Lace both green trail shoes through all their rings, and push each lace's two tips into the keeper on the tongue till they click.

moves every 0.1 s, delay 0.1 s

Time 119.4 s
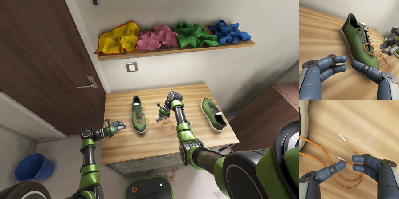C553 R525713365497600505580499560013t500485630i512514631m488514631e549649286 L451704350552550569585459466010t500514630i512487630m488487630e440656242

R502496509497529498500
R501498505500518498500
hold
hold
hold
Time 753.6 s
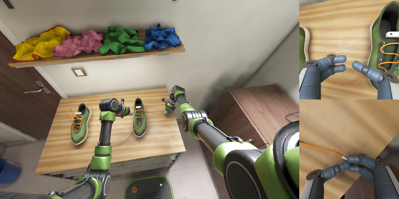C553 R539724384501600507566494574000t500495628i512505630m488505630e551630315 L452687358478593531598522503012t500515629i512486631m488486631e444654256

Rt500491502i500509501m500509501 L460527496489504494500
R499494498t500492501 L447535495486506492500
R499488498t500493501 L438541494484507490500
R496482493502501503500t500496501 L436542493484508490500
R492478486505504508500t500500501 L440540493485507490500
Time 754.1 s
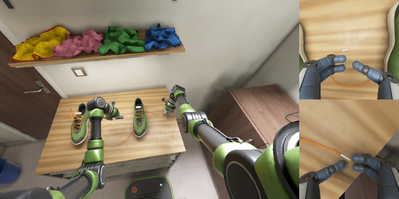C553 R539722384501600507567494574015t500483629i512515631m488514631e551631314 L434700356489598515599512493013t500515629i512485631m488485631e439652262

R485480471510508516500t500502500 L452532493488506492500
R479481459514511524500 L465523494491504494500
R472483446517514532500 L477514495494503497500
R465481436520516540500 L487507497
R461480429520518546500 L494503498498501500500
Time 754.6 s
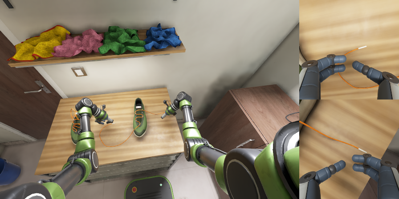C553 R531715372476594524576503565013t500484630i512515631m488514631e554648288 L418712354500600501599501485013t500515629i512485631m488485631e429646274

R460480429519517548500 L499500499499500500500
R463481437516515545500
R471485450513511537500
R480489465509508528500 L500500500
R489494479
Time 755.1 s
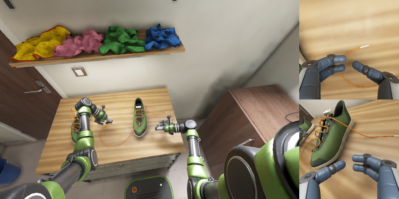C553 R515707348437558551577535553013t500484630i512515631m488514631e552656249 L417712354500600500599500485013t500515629i512485631m488485631e428645276

R495497490
hold
hold
hold
L505507501500497500500t500499499i500501499m500501499
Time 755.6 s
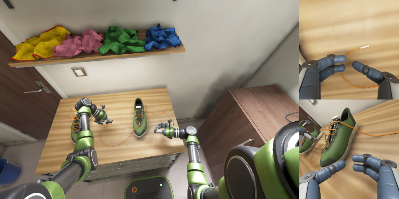C553 R513706344433550555574542552013t500484630i512515631m488514631e551656243 L417712354500600500599500485013t500515629i512485631m488485631e428645276

L510515503500494500500t500496497i500504498m500503498
L514523505500491500500t500498499i500502499m500502499
L515525504500490500500t500495498i500504499m500504499
L512523503501492500500t500493496i500506497m500506497
L507518501t500501502i500500501m500500501
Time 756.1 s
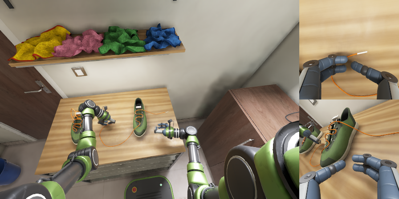C553 R513706344433550555574542552013t500484630i512515631m488514631e551656243 L421719356500600500600500494005t500511627i512489629m488489629e429645277

L503514500
L501512499
hold
L500504499
hold
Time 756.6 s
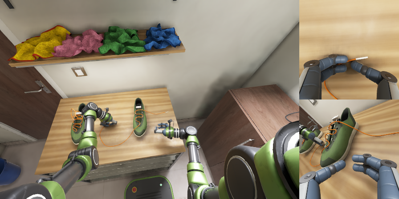C553 R513706344433550555574542552013t500484630i512515631m488514631e551656243 L422725356500600500600500497007t500512629i512489630m488488630e429645278

hold
hold
Lt500497501i500505500m500505500
hold
Lt500497501i500505500
Lt500497501i500504500m500505500
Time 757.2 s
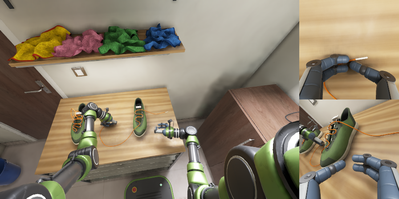C553 R512706345433550555574542552013t500484630i512515631m488514631e551656243 L422725357500600501600500497000t500509628i512492630m488492630e429645278

Lt500497501
Lt500501501i500501500m500500501
Lt500497498i500504498m500503498
Lt500493495i500507496m500506496
Lt500490494i500509495m500508495
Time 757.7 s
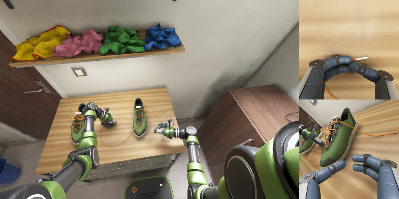C553 R513706345433550555574542552013t500484630i512515631m488514631e551656243 L422725357500600500600500497000t500506627i512496630m488496629e429645278

hold
hold
Lm500506497
hold
hold
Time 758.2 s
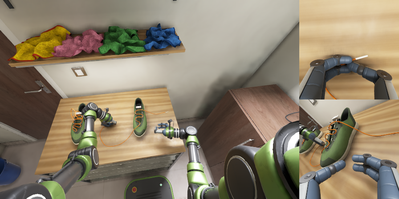C553 R513706344433550555574542552013t500484630i512515631m488514631e551656243 L422725356500600501600500497000t500504626i512497629m488498628e429645277

Lt500492495
hold
hold
Li500508496
hold
hold
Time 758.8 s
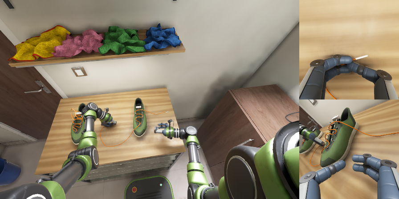C553 R513706344433550555574542552013t500484630i512515631m488514631e551656243 L422725356500600500600500497000t500504626i512497629m488498629e429645277

L501495499
L501490498
L502481496501501500500
L504472493502502500500
L507459486504503500500
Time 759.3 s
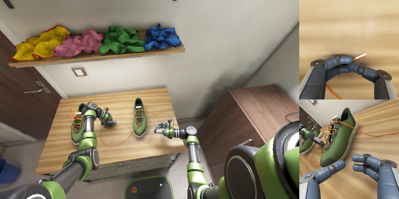C553 R513706344433550555574542552013t500484630i512515631m488514631e551656243 L422723356500600501600500497000t500504627i512498629m488498629e430645276

L510447481506505499500
L514438476508506499500
L520435475509508499500
L535442479509509500500
L550453485508510500500
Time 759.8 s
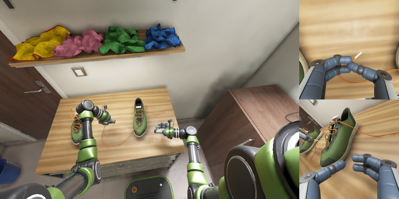C553 R513706344433550555574542552013t500484630i512515631m488514631e551656243 L426702350501600510600500490000t500504627i512498629m488498629e434651264

L564470494505510498500
L572484501503510497500
L575494505503510496500
L574498507504510496500
L566502508505508497500
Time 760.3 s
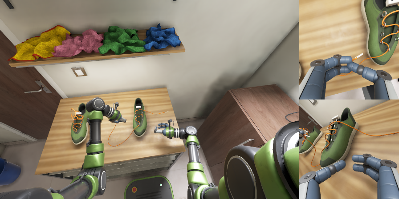C553 R512706345433550555574542552013t500484630i512515631m488514631e551656243 L450690348504598517597500476000t500504627i512498629m488498629e440653258

L556505509504505498500
L545508509503502498500
L535509509502501498500
L522507506
hold
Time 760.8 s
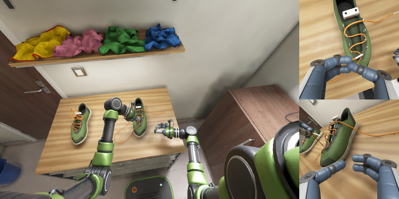C553 R512706345433550555574542552013t500484630i512515631m488514631e551656243 L473692351508597521595498470000t500504627i512498629m488498629e445653260

hold
hold
hold
hold
hold
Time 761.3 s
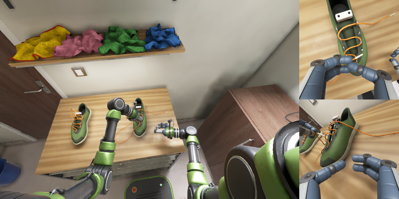C553 R513706344433550555574542552013t500484630i512515631m488514631e551656243 L476693352509597522595498469000t500504627i512498629m488498629e445652261

L500502498500495500500
L500506497500490500500
L501508496500486500500
L501510496501485500500
L502511497501487500500
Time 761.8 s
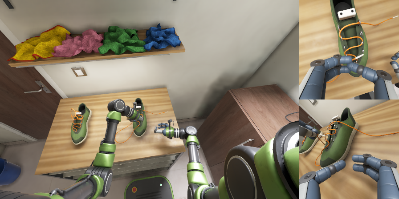C553 R512706344433550555574542552013t500484630i512515631m488514631e551656243 L476695352507597522597498477000t500504627i512498629m488498629e445653258

L503511499501491500500
L503508499
hold
hold
hold
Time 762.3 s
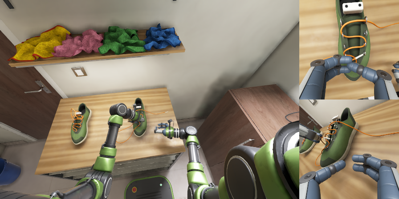C553 R512706345433550555574542552013t500484630i512515631m488514631e551656243 L477699352505597523599498489000t500504627i512498629m488498629e445654255

hold
hold
L502501500
L505503501
L507504501
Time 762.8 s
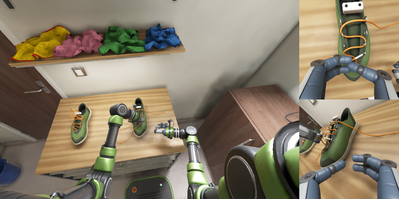C553 R512706345433550555574542552013t500484630i512515631m488514631e551656243 L477699352505597524599498489000t500504627i512498629m488498629e445654255

L507505501
hold
hold
L501500499
hold
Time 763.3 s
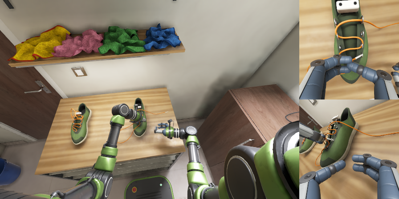C553 R512706345433550555574542552013t500484630i512515631m488514631e551656243 L479701352504597523599498489000t500504627i512498629m488498629e446654256

hold
hold
L501500500499500502500
L503502500499500504500
L504502501498499506500
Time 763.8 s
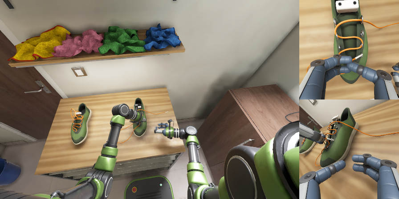C553 R512706345433550555574542552013t500484630i512515631m488514631e551656243 L479701352504597523599498489000t500504627i512498629m488498629e446654256

L504502501498499507500
L505502502498499508500
L506502502498499508500
L508502502497499508500
L509502502497499508500
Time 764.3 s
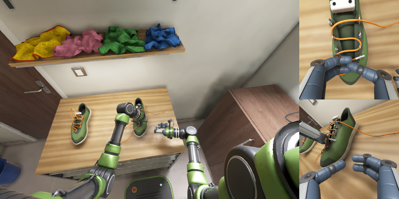C553 R512706345433550555574542552013t500484630i512515631m488514631e551656243 L481702353494598521599508490000t500504627i512498629m488498629e448653259

L508501501
hold
hold
L500499499500500501500
hold
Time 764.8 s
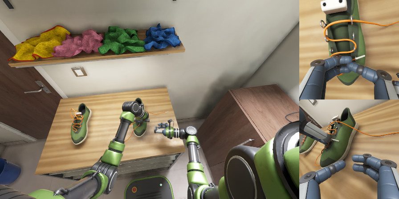C553 R512706344433550555574542552013t500484630i512515631m488514631e551656243 L483703354487598518599515491000t500504627i512498629m488498629e450652262

hold
hold
Rt500502499i500499499m500498499 L499499499t500493496i500506496m500505497
Rt500504498i500497499m500497499 Lt500499499i500501499m500500499
Rt500501499i500499499m500499499 L498498498t500505502i500495501m500494502
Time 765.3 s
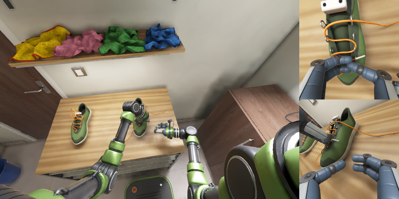C553 R512706344433550555574542552013t500484630i512515631m488514631e551656243 L483703354486598518598515491000t500504627i512498629m488498629e450651263

R499499499t500500501i500499500m500501500 L498497497t500507503i500493501m500492502
R496497502500498496500t500499501m500501500 L498493497i500493501
R491494506499495491500 L497489497
R485491511497491484500 L495486498i500498500
R479488515496487479500 L491484498
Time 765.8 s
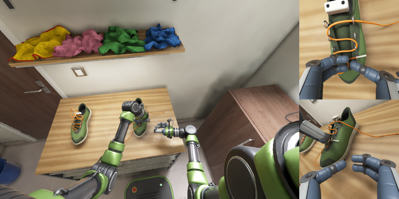C553 R511706345434553553575539554010t500486629i512513630m488513630e551656244 L483701353487597518598515491003t500511630i512490631m488491631e450652262

R476486517495484476500 L484484499
R474485518494482475500 L478485499
R473486518494481476500 L482489499
R472487517493482478500 L489494499
R472493512495486484500
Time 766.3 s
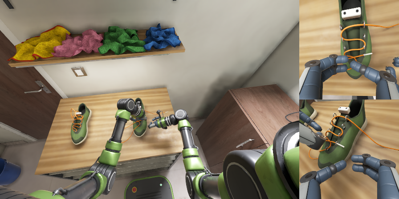C553 R502702352444575535571520568010t500486629i512513630m488513630e551656258 L477695353487598518598515491004t500511630i512490630m488490631e449652262

R474497506496491490500
R482500501
R490500499
hold
hold
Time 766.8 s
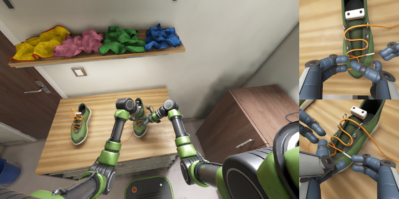C553 R494701354453585524564514575010t500486629i512513630m488513630e548654269 L476695353487598518598515491004t500511630i512490630m488490631e449652261

hold
hold
R498502500500502499500 L492499498504501495500t500504500i500497500m500497500
R496505500500504497500 L484499497509503489500
R495508500500506496500 L471499494516505481500
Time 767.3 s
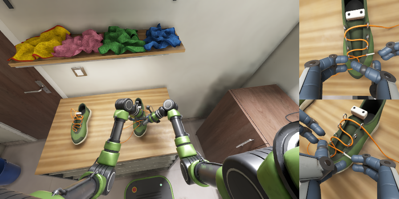C553 R493701355453585525565514575010t500486629i512513630m488513630e548654269 L475695353489597520599513490007t500513630i512489630m488489631e448652261

R494508500500506495500 L462500492522507474500t500501500
R495508500500505496500 L455505488527508468500
R495507500500504497500 L454511484530509465500
R497507500 L458518481532508465500
R498506501 L465523480531507468500
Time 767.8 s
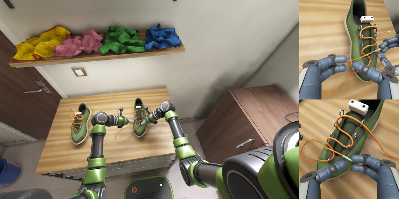C553 R492704356460587527571510570010t500486629i512513630m488513630e548654269 L461697350530583547595479478010t500515630i512487630m488487631e442656244

L473522482527505473500
L480517486521503480500
L488510491514502488500
Rt500500501 L494505496507501494500
hold
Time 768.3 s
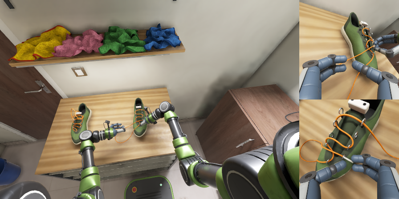C553 R491705356460587528571510570010t500486629i512513630m488513630e548654269 L452704345555551566583459463010t500515630i512487630m488487631e441656240

hold
L501499499
hold
Rt500504501i500495500m500495500
hold
R500501501501500500500t500504500i500495500
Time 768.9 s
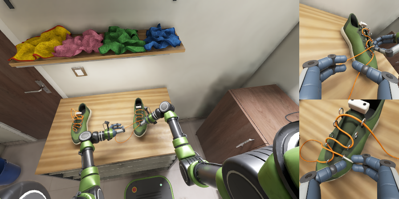C553 R491705356460587528571510570009t500486629i512512630m488513630e547654269 L451704345556550567583459462010t500515630i512487630m488487631e441656240

Rt500504500i500495500m500495500
Rt500504501i500495500m500495500
hold
Rt500500501i500499499m500499499
Rt500503498i500497498m500497498
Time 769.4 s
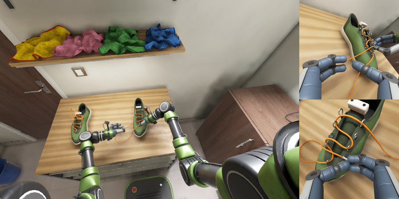C553 R491705356460587528571510570000t500494628i512505631m488505630e547654269 L451704344556550566583459462010t500515630i512487630m488487631e440656240

Rt500507496i500493496m500494497
Rt500508494i500492495m500493496
Rt500506496i500494496m500495497
Rt500503498i500496498m500497499
Rt500501500i500498499m500499500
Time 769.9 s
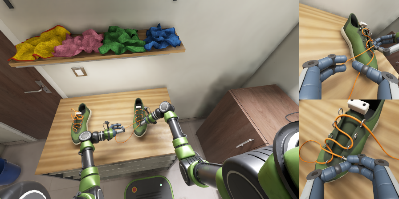C553 R491706356460587528571510570000t500496627i512504630m488503629e547654269 L452704344556550566583458462010t500515630i512487630m488487631e441656240

hold
R501500499
hold
R503499499
R507498499
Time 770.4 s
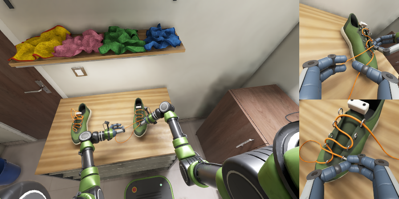C553 R491706356460587528571510570000t500496628i512504630m488503630e547654269 L452704344556550566583459462010t500515630i512487630m488487631e441656240

R513497499
R521495498
R526494496
R527493496
R522494496
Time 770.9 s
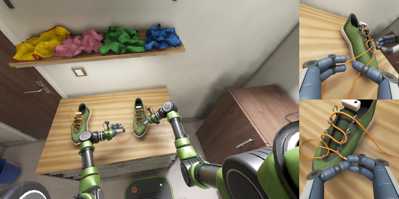C553 R497705356460587528571510570000t500496628i512504630m488503630e549654267 L452704344556550566583458462010t500515630i512487630m488487631e441656240

R514496498
hold
hold
hold
hold
